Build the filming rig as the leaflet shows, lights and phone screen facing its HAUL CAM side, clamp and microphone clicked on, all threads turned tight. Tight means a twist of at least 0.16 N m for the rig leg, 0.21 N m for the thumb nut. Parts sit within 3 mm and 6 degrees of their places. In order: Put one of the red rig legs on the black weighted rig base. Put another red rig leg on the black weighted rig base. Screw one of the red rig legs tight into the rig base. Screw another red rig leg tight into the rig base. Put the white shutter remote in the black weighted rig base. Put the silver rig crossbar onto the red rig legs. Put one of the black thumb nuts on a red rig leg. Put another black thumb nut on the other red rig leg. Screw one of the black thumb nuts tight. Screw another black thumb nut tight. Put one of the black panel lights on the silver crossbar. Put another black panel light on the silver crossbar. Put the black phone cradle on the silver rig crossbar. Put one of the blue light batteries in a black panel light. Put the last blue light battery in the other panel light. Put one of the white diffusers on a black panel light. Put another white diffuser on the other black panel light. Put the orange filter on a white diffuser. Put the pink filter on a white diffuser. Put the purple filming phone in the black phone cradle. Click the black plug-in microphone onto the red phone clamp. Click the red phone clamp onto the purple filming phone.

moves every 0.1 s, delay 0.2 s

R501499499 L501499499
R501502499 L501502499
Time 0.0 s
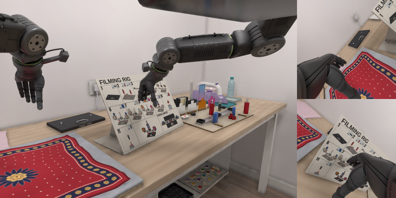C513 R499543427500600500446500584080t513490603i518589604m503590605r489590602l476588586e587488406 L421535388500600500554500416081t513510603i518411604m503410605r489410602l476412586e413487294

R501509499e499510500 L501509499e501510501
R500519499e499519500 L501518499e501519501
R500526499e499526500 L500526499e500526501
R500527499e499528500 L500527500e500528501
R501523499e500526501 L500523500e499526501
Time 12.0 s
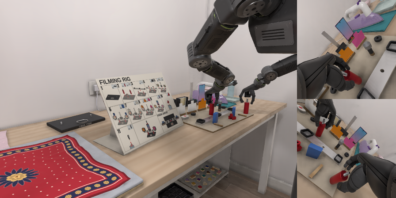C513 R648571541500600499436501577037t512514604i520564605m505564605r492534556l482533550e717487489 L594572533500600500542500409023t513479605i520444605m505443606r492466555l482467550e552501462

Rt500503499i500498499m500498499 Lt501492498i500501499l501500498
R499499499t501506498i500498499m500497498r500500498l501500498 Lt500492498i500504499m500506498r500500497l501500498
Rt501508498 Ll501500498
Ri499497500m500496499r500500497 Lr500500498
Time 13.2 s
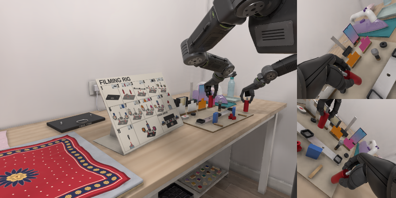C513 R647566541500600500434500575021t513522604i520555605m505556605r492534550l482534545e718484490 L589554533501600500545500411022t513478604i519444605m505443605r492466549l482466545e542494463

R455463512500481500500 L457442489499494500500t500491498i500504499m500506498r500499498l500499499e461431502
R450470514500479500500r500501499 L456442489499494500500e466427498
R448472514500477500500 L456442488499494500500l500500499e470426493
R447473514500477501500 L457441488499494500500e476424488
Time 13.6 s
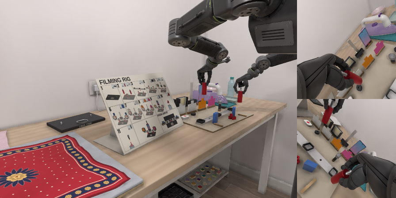C513 R634553545501600500421500561021t513522604i520555605m505556605r492534548l482535543e713482496 L576536530501600501550501413021t513478604i520445605m506443605r492465548l482465543e528473464

R448473514500477501500 L457441488499494500500e481424483
R448473514500478501500 L457441488499494500500e485426478
R450474514501479500500r500501499 L456441488499493500500e489430474
R457477511501482500500 L457442488499493500500e488442470
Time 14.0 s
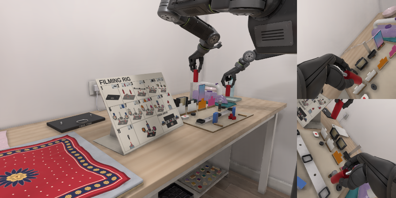C513 R617545551500600499408500539021t513522604i520555605m505556605r492534548l482535543e700482505 L563517526501600501555500417021t513478604i520445605m506443605r492465547l482465543e520448458

R466482509501485500500 L458444489499494500500
R479488504 L464451490499495500500
L472460491499496501500
L483475494
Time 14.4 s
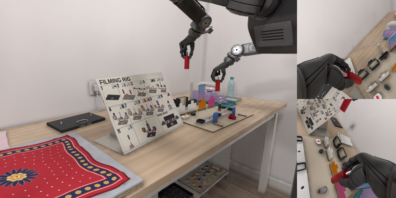C513 R605539554500600500402500521021t513522604i520555605m505556605r492535547l482535543e688481510 L549499523501600500561500421021t513478604i520445605m506443605r492465547l482465543e515432448

R500498499 L492487497
L498495498500499500500
L500498499
hold
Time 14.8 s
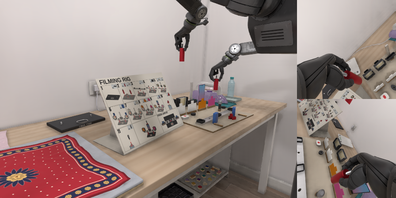C513 R604538554500600500402500521021t513522604i520555605m505556605r492535547l482535543e688481510 L545493522500600500562500422021t513478604i520445605m506443605r492465547l482465543e514430445

hold
B502502502
B509508510
B519518520
R495500500 Lt501491498r499499500 B528527531
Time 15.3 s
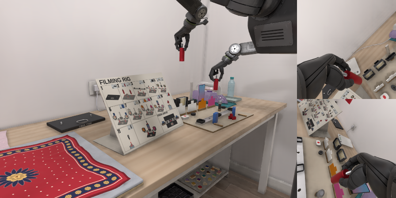C513 R603538555500600500402500520021t513522604i520555605m505556605r492535547l482535543e685481512 L544493522500600500563500422021t513478604i520445605m506443605r492465547l482465543e512430444

B536535539
B542541546
B545545550
B546546552
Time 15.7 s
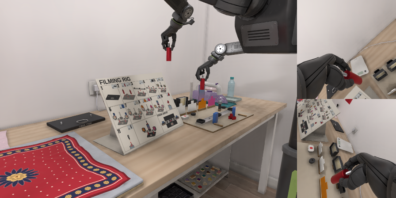C513 R572538559500600500401500511021t513522604i520555605m505556605r492535547l482535543e654481525 L516493521500600500570500429021t513478604i520445605m506443605r491464547l482465543e489430439

B545545551
B542542547
B537537541
B530529533
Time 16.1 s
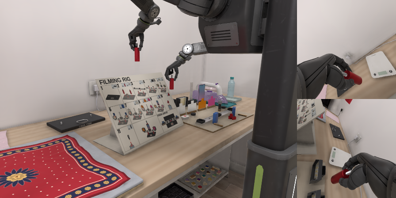C513 R525538559500600500400500496021t513522604i520555605m505556605r492535547l482535543e612481537 L475493513501600500580500440021t513478604i520445605m506443605r491464547l482465543e461430428

B521520524
B511511513
hold
B501500500
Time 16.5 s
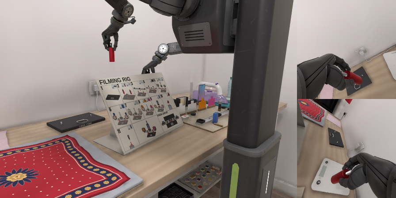C513 R496538555501600500401501487021t513522604i520555605m505556605r492535547l482535543e591481541 L450494505501600500585499447021t513478604i520445605m506443605r491464547l482465543e447430421

B501500501
B502502502
B503503503
B504504504
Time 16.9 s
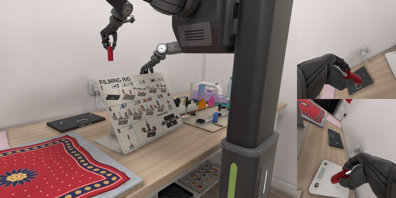C513 R497538555500600500401500487021t513522604i520555605m505556605r492535547l482535543e589481541 L452493505500600500585500447021t513478604i520445605m506443605r491464547l482465543e447430421

B504504505
B505504505
B505505505
L501499499 B506505506
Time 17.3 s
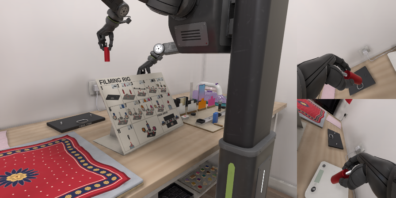C513 R491538554500600500401500486021t513522604i520555605m505556605r492535547l482535543e585481542 L447493503501600500586499448021t513478604i520445605m506443605r491464547l482465543e444430420

B506506507
B507506508
B507507508
B508507508
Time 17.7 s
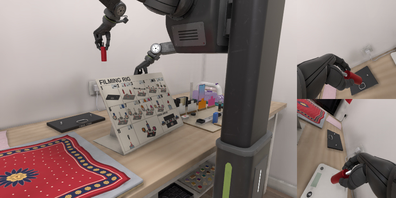C513 R486538553500600500401500484021t513522604i520555605m505556605r492535547l482535543e579481542 L442493502500600500587500450021t513478604i520445605m506443605r491464547l482465543e441430418

B508507508
B508507508
B508508509
B508508509
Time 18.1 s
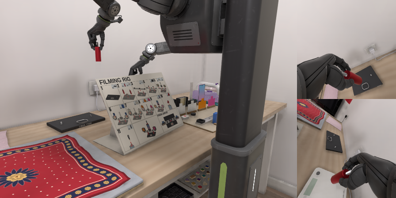C513 R478538552500600500402500482021t513522604i520555605m505556605r492535547l482535543e572481543 L436493499500600500588500452021t513478604i520445605m506443605r491464547l482465543e437430415

B508508509
B508507509
B509507509
B508507509
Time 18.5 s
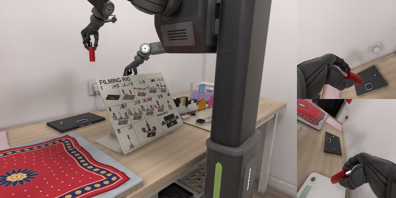C513 R470538550500600500402500479021t513522604i520555605m505556605r492535547l482535543e564481543 L429493496500600500589500454021t513478604i520445605m506443605r491464547l482465543e432430412

B508508508
B507507508
B507507507
B507506507
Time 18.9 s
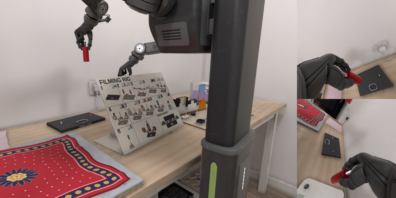C513 R463538548500600500403500477021t513522604i520555605m505556605r492535547l482535543e556481544 L423493493500600500590500457021t513478604i520445605m506443605r491464547l482465543e428430409

B507506507
B506505507
B505505506
Lt502490498i499503500 B504504505
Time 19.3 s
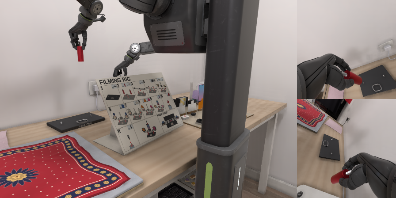C513 R456538546500600500403500475021t513522604i520555605m505556605r492535547l482535543e550481544 L418493490500600500591500459021t513478604i520445605m506443605r491464547l482465543e424430407

Rt499507499i499496499r499501500 B504504504
B503503503
B503502502
B502502502
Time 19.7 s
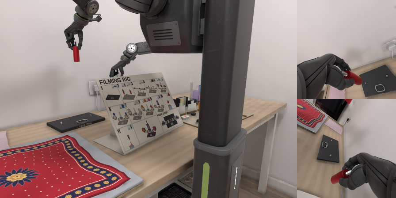C513 R452538544500600500404500473021t512522604i520555605m505556605r491536547l482535543e546481544 L414493488500600500592500460021t514477605i520444606m506443605r491464547l482465543e422430405

Rt501508498 Lt500491498i500504499
hold
hold
hold
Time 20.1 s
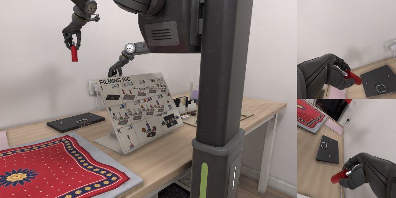C513 R450538544500600500404500473021t512522605i520555605m505556605r491536547l482535543e545481544 L413493488501600500592500460021t514477605i520444606m506443605r491464547l482465543e422430405

hold
hold
Lt499491498
hold
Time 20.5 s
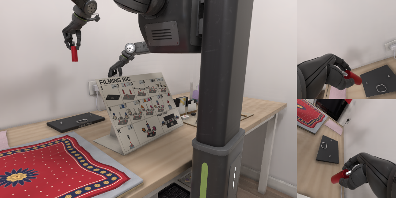C513 R451538544500600500404500473021t512522604i520555605m505556605r491536547l482535543e545481544 L413493488500600500592500460021t514477605i520445606m506443605r491464547l482465543e422430405

hold
hold
hold
hold
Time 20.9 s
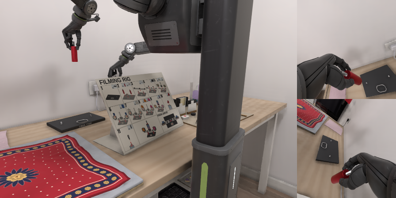C513 R450538544500600500404500473021t512522604i520555605m505556605r491536547l482535543e545481544 L413493488500600500592500460021t513478605i520445606m506443605r491464547l482465543e422430405

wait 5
Rt502508498
hold
hold
hold
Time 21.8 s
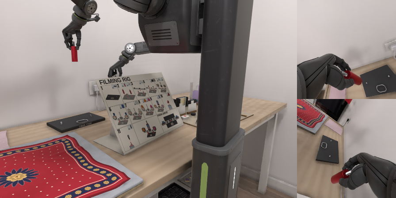C513 R450538544500600500404500473021t513522604i520555605m505556605r491536547l482535543e545481544 L413493488500600500592500460021t513478605i520445606m506443605r491464547l482465543e422430405

hold
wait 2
R491505490500496500500 L496512498500498500500
R481511481500492500500 L492526497500497500500
R468520470500487500500 L486544496500495500500
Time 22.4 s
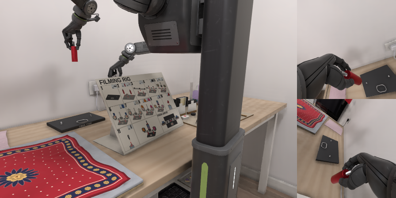C513 R449539543500600500404500471021t513522604i520555605m505556605r491536547l482535543e545482544 L413495488500600500592500461021t513478605i520445606m506443605r491464547l482465543e421430405

R460525464500484500500 L481554495500494500500e493528511
R456528459500482500500 L479561495500493500500e493533513
R455528457500481500500 L479563494500493501500e495533515
R455528457501481501500 L480564494501492501500
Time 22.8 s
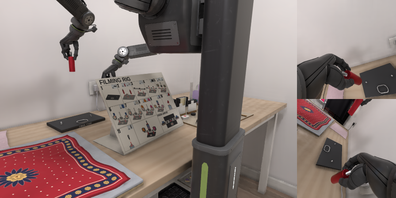C513 R438546534501600500410500457021t513522604i520555605m505556605r491536547l482535543e530487538 L407510487501600500594499466021t513478605i520445606m506443605r491464547l482465543e419439408

R457527459501481501500t499508498 L480564495501492501500
R463523464501484501500 L480564495501492501500
R471518470500487501500 L479564495500492501500
R483511480 L480564495500493501500e502552511
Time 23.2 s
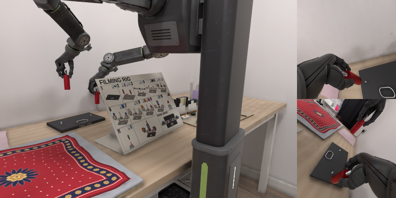C513 R423555521500600500421500439021t512522604i520555605m505556605r491536547l482535543e511492523 L400531486501600500597499475021t513478605i520445606m506443605r491464547l482465543e418451412

Re480499480 L481561495500493501500e505550512
R500500497501499500500 L485552496501494501500e506543510
R502498499 L488540497501495501500e507533511
L493525498e506520509
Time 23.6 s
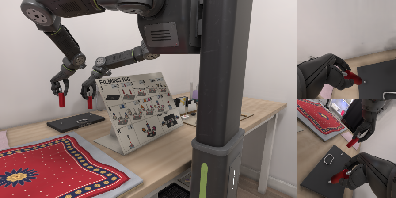C513 R418559516500600499425500434021t512522604i520555605m505556605r491536547l482535543e503492515 L393552484500600499598499483021t513478605i520445606m506443605r491464547l482465543e419467416

R502498499 L497512498e504510505
Le502504503
hold
hold
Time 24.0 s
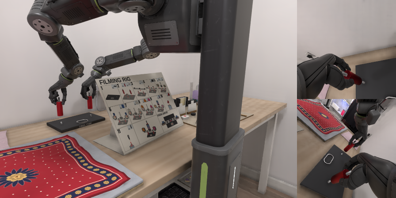C513 R418559516500600500425500433021t512522604i520555605m505556605r491536547l482535543e502492515 L391559484500600500599500485021t513478605i520445606m506443605r491464547l482465543e420471417

Rt501508498m500496499
hold
hold
R504498499 L502498500
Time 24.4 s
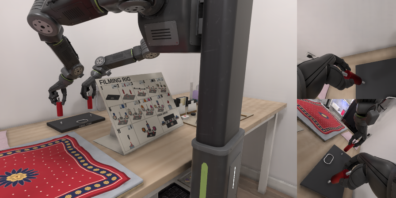C513 R418559516500600500425500433021t512522604i520555605m505557606r491536547l482535543e502492515 L391559484500600500599500485021t513478605i520445606m506443605r491464547l482465543e420471417

hold
R504498499
Lm499505499
hold
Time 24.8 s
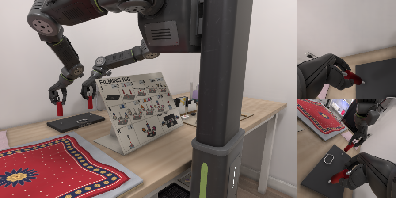C513 R419559516500600500425500433021t512522604i520555605m505557606r491536547l482535543e503492515 L391558484500600500599500485021t513478605i520445606m506443605r491464547l482465543e420471417

hold
R503498500 L501499500
L502499500 B500501500
R505498501 L503499501 B501503499
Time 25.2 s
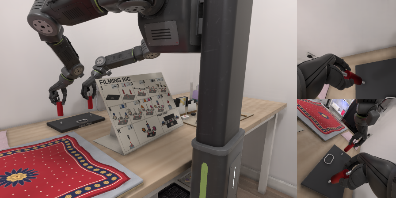C513 R419559516500600500425500433021t512522604i520555605m505557606r491536547l482535543e503492516 L391558484500600500599500485021t513477605i520445606m505443606r491464547l482465543e420471417

R505498501 L505498502500499500500 B501505499
R506498502 L506499502 B501507498
R507498502500499500500 L507499503 B501508498
R509498504 L508499504 B502509498
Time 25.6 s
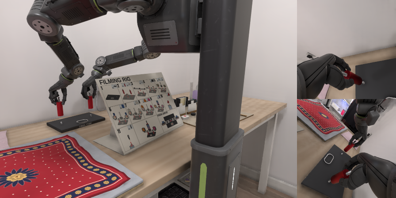C513 R419558516500600500425500434021t512522604i520555605m505557606r491536547l482535543e503492516 L391558484500600500599500486021t513477605i520445606m505443606r491464547l482465543e419471417

R510499505 L510498505 B502511498
R511499506500499500500 L511499506500499500500 B502512497
R511499506 L512499506 B502513496
R512498507500499500500 L512499506 B502514496
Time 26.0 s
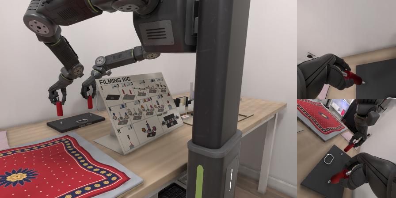C513 R419558516500600500425500434021t512522604i520555605m505557606r491536547l482535543e503493515 L391558484500600500599500485021t513477605i520445606m505443606r491464547l482465543e416472417

R513499508 L513499507500499500500 B503516496
R514499509500499500500t502507499 L514499507 B503516496
R514499509500499500500 L514499508500499500500 B503517496
R514498509 L515499508500499500500 B503517496
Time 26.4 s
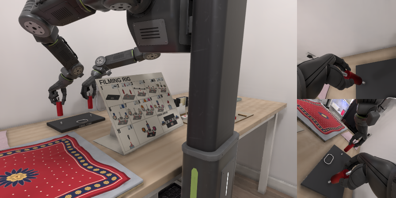C513 R419558516500600500425500434021t513522604i520555605m505556606r491536547l482535543e503493515 L391558484500600500599500485021t513477605i520445606m505443606r491464547l482465543e413473416

R514498509500499500500 L515498508 B503517496
R514498509 L515499508500499500500e507501512 B503517496
R514499509500499500500 L515499509500499500500 B503517496
R514499509500499500500t500508498 L514499508 B503516496
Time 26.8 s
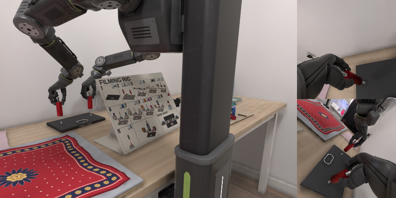C513 R419558516500600500425500434021t513522605i520555605m505556605r491536547l482535543e503494513 L391558484500600500599500485021t513477605i520445606m505443606r491464547l482465543e409473416

R513499508 L514499508500499500500 B502516496
R513499508500499500500 L514499507 B502515496
R513498507e505497505 L513498507500499500500 B503514497
R512498507500499500500e504497504 L512498506500499500500 B503513497
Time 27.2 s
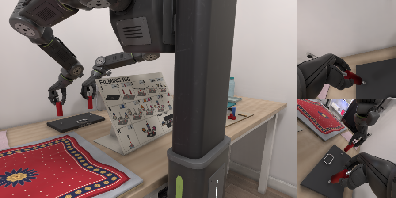C513 R419558516500600500425500434021t513522605i520555605m505556605r491536547l482535543e502494511 L391559484500600500599500485021t513477605i520445606m505443606r491464547l482465543e406474416

R511499507500499500500e503497504 L511499507500499500500 B502512497
R509499506 L510499506 B501511497
R509498504500499500500 L509499504500499500500 B502510498
R508498504 L508498503 B502508498
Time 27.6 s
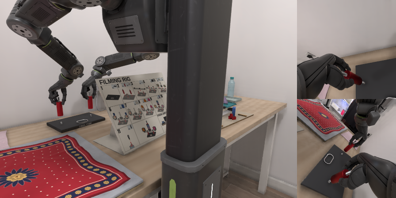C513 R419559516500600500425500434021t513522604i520555605m505556605r491536547l482535543e502493510 L391558484500600500599500485021t513477605i520445606m505443606r491464547l482465543e404474416

R506499503t499508498 L506499502 B501506498
R505499502 L505499502 B500505499
R505499501 L505499501
Lt499491497 B500501500
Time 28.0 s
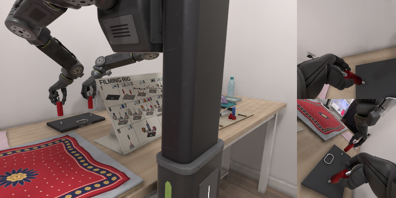C513 R419558516500600500425500434021t512522604i520555605m505556606r491536547l482535543e501493509 L391558484500600500599500486021t513477605i520445606m505443606r491464547l482465543e403475416

hold
hold
hold
hold
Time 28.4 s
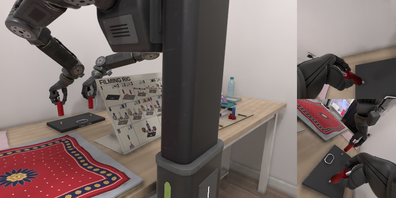C513 R420558517500600500425500434021t512522604i520555605m505556606r491536547l482535543e502493509 L392558484500600500599500486021t512477604i520445606m505443606r491464547l482465543e403475416

hold
Re496495501
Re494488503
Re493483505
Re492481505
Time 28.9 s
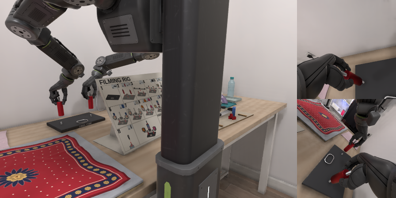C513 R420559516500600500425500433021t512522604i520555605m505556606r491536547l482535543e501492510 L392558484500600500599500486021t512477604i520445606m505443606r491464547l482465543e403475416

Re491481504
Re491484502
Lt501492499m500506498
hold
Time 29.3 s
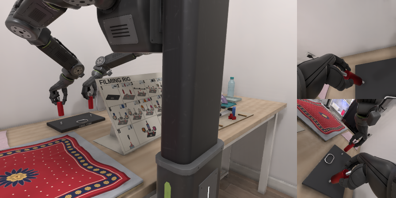C513 R420559516500600500425500434021t512522604i520555605m505556606r491536547l482535543e500486512 L392558484500600500599500486021t512477604i520445606m505443606r491464547l482465543e403475416

hold
hold
L501496498
L502485495500502500500
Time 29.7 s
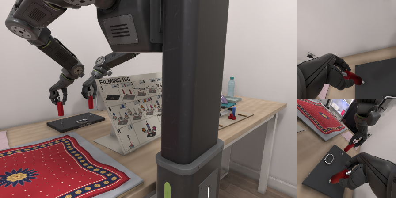C513 R420559517500600500425500434021t512522604i520555605m505556606r491536547l482535543e499484512 L392558484500600500599500486021t512478605i520445606m505443606r491464547l482465543e403475416

L503471491500504500500
L503454487500506500500
L505443483500508500500e481453480
L505435481500509500500e484445479
